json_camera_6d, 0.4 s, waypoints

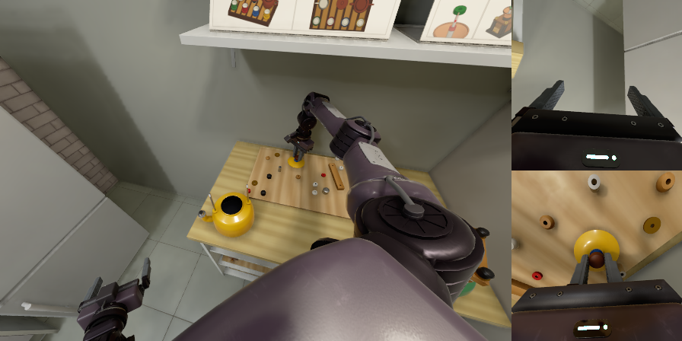R 211 -70 863, 0 67 74, -58 -61 55, 26. L -382 295 493, -43 -26 87, -89 26 -36, 110. Base. Head -35 48. Camera 650, 0 -67 -74
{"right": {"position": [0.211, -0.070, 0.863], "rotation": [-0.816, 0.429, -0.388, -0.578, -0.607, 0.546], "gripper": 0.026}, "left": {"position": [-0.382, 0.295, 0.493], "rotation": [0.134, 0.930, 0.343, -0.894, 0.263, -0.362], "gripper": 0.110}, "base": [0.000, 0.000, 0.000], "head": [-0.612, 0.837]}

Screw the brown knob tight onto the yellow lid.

{"right": {"position": [0.211, -0.068, 0.865], "rotation": [-0.947, 0.238, -0.215, -0.320, -0.705, 0.633], "gripper": 0.037}, "left": {"position": [-0.382, 0.295, 0.493], "rotation": [0.133, 0.930, 0.343, -0.894, 0.262, -0.363], "gripper": 0.110}, "base": [0.000, 0.000, 0.000], "head": [-0.610, 0.837]}
